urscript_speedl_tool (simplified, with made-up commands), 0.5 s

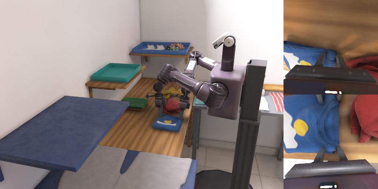R 254 826 1521, -17 97 -15, 28 19 94, 39. L 116 826 1572, 8 97 -22, 28 19 94, 36. Base. Camera 1624, -1 39 92, 100 3 0

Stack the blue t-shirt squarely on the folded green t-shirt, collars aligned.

right: speedl(in_tool([-0.001, -0.014, 0.004, 0.00, 0.00, 0.00]), a=5)
right: rq_move(188)
left: speedl(in_tool([-0.001, -0.014, 0.004, -0.01, 0.00, 0.00]), a=5)
left: rq_move(218)
set_base([0.000, 0.000, 0.000])
